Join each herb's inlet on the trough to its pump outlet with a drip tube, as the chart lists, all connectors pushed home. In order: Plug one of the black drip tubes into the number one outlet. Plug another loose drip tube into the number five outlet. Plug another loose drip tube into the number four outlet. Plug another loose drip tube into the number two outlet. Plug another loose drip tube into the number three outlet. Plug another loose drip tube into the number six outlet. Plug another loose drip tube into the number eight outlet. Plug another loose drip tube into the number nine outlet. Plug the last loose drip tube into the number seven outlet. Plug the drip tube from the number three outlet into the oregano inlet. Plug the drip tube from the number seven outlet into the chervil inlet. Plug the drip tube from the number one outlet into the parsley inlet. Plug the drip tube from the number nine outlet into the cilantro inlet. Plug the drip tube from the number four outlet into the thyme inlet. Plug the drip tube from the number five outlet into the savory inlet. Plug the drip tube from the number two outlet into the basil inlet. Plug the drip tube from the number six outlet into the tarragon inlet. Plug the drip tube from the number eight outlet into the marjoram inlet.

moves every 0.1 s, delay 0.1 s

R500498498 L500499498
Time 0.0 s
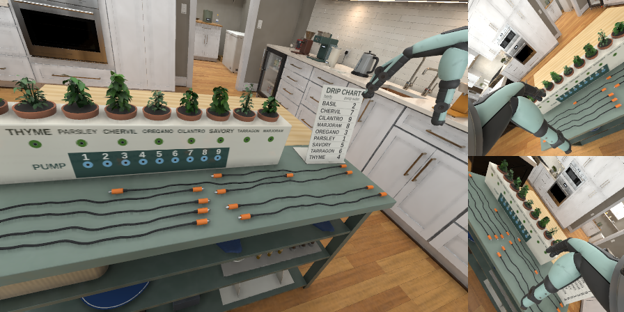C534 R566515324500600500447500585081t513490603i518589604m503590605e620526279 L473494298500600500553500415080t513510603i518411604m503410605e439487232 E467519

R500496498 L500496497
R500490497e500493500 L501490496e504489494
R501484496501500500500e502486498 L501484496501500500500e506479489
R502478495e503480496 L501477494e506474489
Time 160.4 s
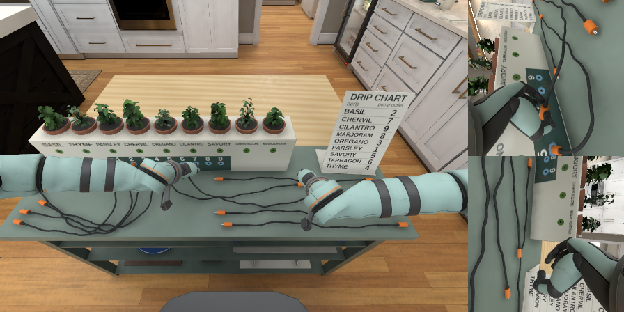C549 R559627333557577529455500589008t515525591i515554592m505537562e612563286 L459638351472585545412496452000t514468588i516450591m505462553e393560292 E500545

L487505510498518497500
L490508511498518498500
L494511510498518498500
L497513508498517498500
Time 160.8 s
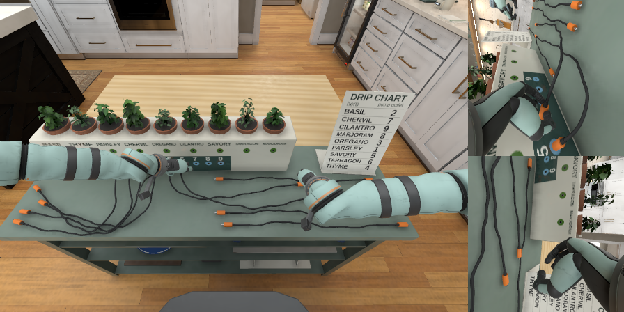C549 R559627333557577529455500589008t515525591i515554592m505537562e612563286 L454641356488587548402498478000t514468588i516450591m505462553e396553295 E500545

L499512506499513498500
L500509504499507499500t503490495i501512493
L500504501499503500500t503494498i500508496m500500499
Lt503495498i500507496
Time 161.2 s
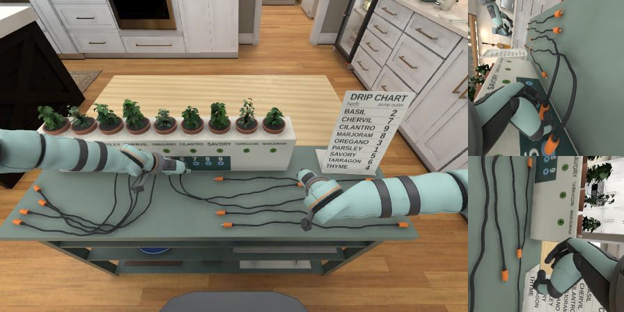C549 R559627332557577529455500589008t515525591i515554592m505537562e612563286 L454646359497588548400500495000t514468588i518450591m505462553e401553299 E500545

L500499499i499507496
hold
hold
L504497501
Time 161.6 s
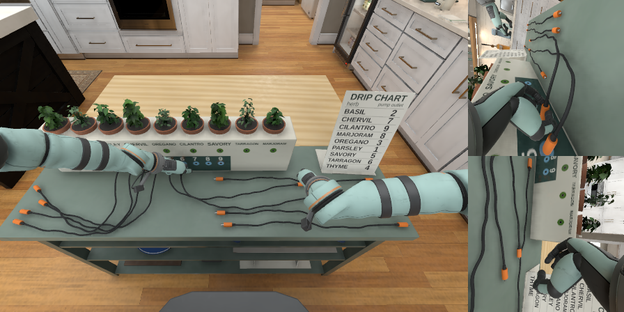C549 R559627332557577529455500589008t515525591i515554592m505537562e612563286 L454646359497588548400500495001t516470589i515449592m505462552e402553299 E500545

L506495503
L504495504
L502497504
L501498504
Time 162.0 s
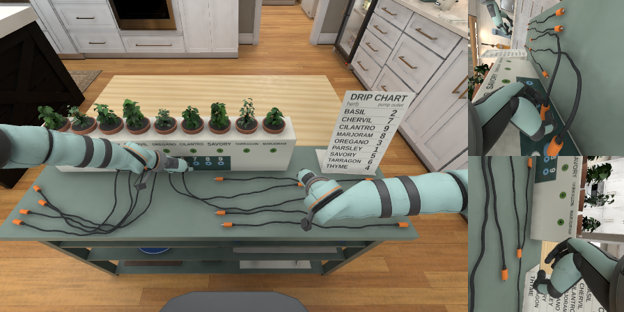C549 R559627332557577529455500589008t515525591i515554592m505537562e612563286 L455645361497588548400500495001t516470589i515450592m505462552e404552300 E500545

L500499503501500500500
L498499502503503500500
L497500501504506500500t500492497i502508496m500500501
L497500500505508500500t500490496i502510495
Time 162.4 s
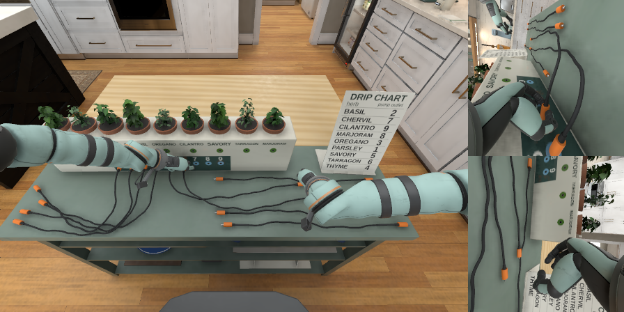C549 R559627333557577529455500589008t515525591i515554592m505537562e612563286 L455646362499587550400500498001t517470589i515450591m505462552e404554301 E500545

L497500500505508500500t500489495i502512493
L498500501504507500500t500487494i501514492
L499499502502507500500t501486492i501515490
Li500515490
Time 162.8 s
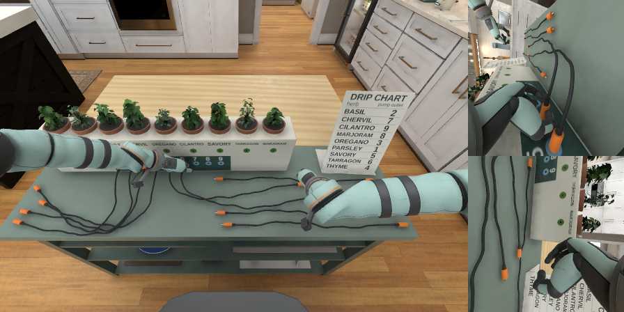C549 R559627333557577529455500589008t515525591i515554592m505537562e612563286 L455646363505583555400500509000t517469589i518450591m505462553e404555300 E500545

hold
hold
hold
L499498503500504500500
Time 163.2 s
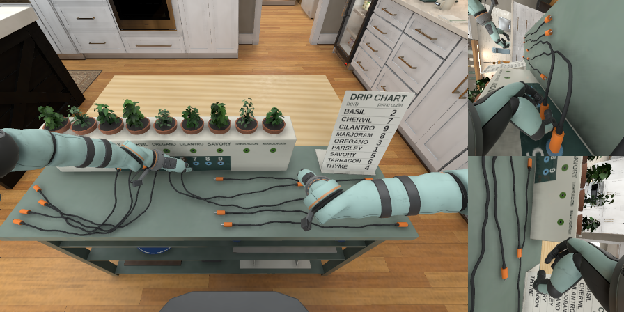C549 R559627333557577529455500589008t515525591i515554592m505537562e612563286 L455646363506583555401500512000t517468588i515450591m505462553e404555300 E500545

L499498505500507500500
L500498507500506500500
L500499507500504500500
L499498507500503500500
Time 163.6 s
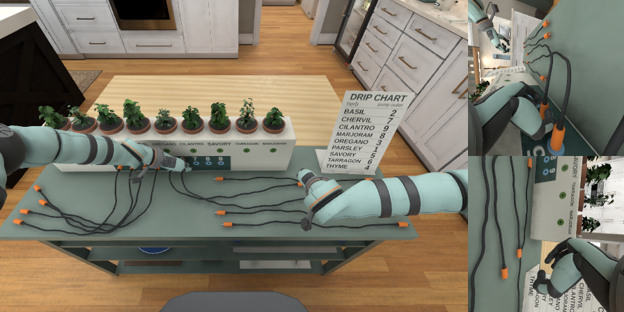C549 R559627333557577529455500589008t515525591i515554592m505537562e612563287 L455646364511584554402500520000t518468587i515450591m505462553e407556302 E500545

L499498507t499488495
hold
hold
hold
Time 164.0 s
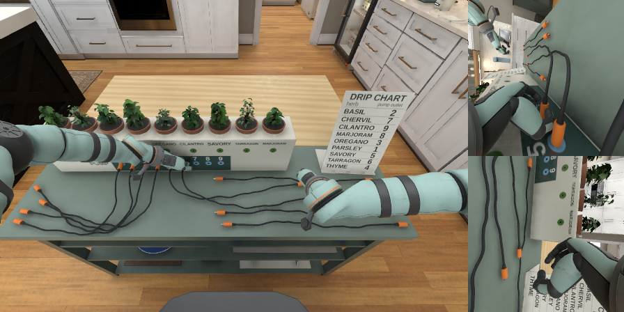C549 R559627333557577529455500589008t515525591i515554592m505537562e612563287 L455646365512584553402500522000t518467587i515450591m505462553e408556303 E500545

L499498502t498491496i502512493
L500498501t500497499i501505498
L500498500t500501500i499500500
L500497499i496499500
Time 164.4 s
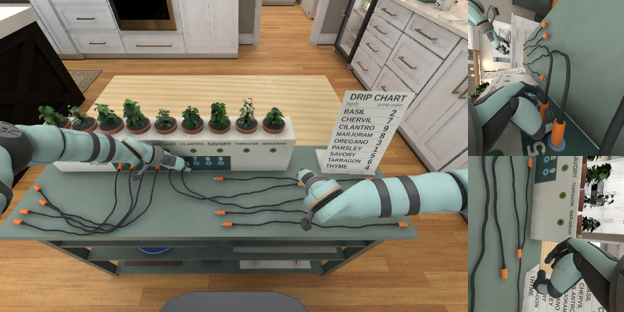C549 R559627333557577529455500589008t515525591i515554592m505537562e612563287 L455646365512584554402500522000t518468587i518450591m505462553e408556302 E500545

L501491493500499500500t500502500i498499499
L504484486500497500500t496501502i499503499m500501509
L513482481501491500500t497493498i501510495m500501508
L522484480501486500500t499486494i503514492m500501504
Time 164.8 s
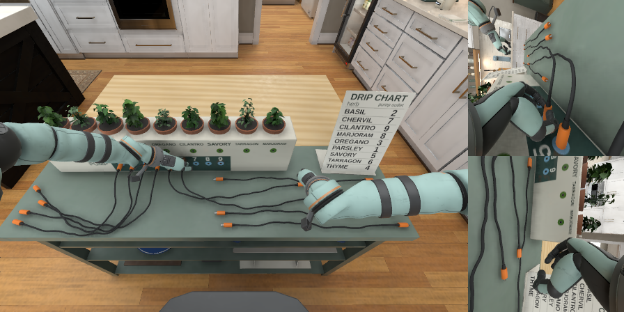C549 R559627332557577529455500589008t515525591i515554592m505537562e612563286 L456642361510583555402500518002t517471589i515449591m505463557e402551299 E500545

L529490484500484500500t501485493i503513492m500500497
L532495490500485500500t499505504i499496504m500500499
L520498495501491500500t499503502i499498503m500500504
L506499498t499504503i499496504
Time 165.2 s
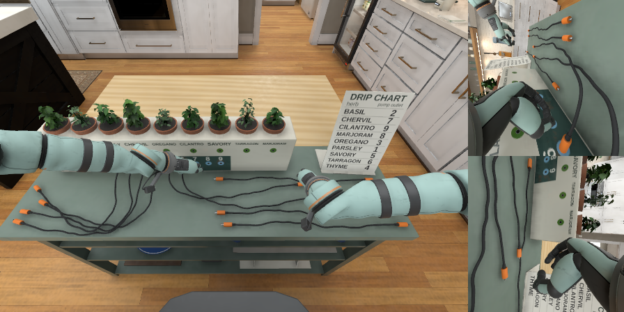C549 R559627333557577529455500589008t515525591i515554592m505537562e612563286 L467639356498583556400499497000t515465588i516456588m506463557e400555298 E500545

Lm500500503
L499499498500500499500i500499501
hold
L500498499
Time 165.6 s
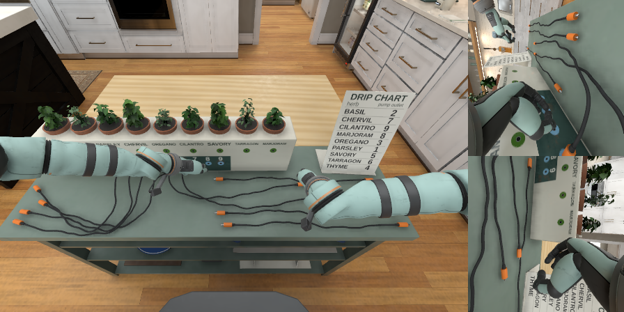C549 R559627332557577529455500589008t515525591i515554592m505537562e612563286 L468639355497583556400500494000t515469591i515452592m506464562e400557297 E500545

hold
hold
L504501500500498500500
L508504502500496500500
